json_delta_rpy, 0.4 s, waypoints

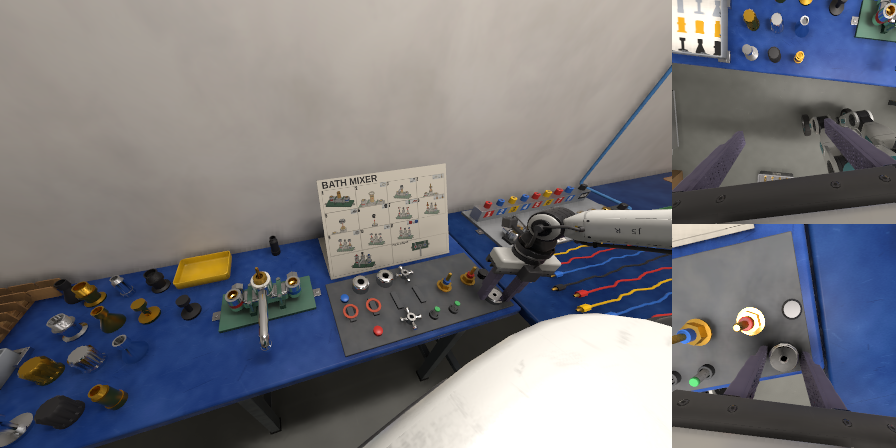R 228 -600 24, 0 0 -100, -56 -83 0, 54. L 320 360 311, 0 0 -100, 0 -100 0, 128. Base. Head -30 40. Camera 144 -42 577, 66 -38 -64, -50 -87 0

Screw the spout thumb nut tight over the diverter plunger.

{"right": {"position": {"x": 0.5, "y": 0.9, "z": 10.0}, "grip": 0.31}, "left": {"position": {"x": -0.2, "y": 0.0, "z": 0.2}}, "head": {"pan": 0.1, "tilt": 0.0}}
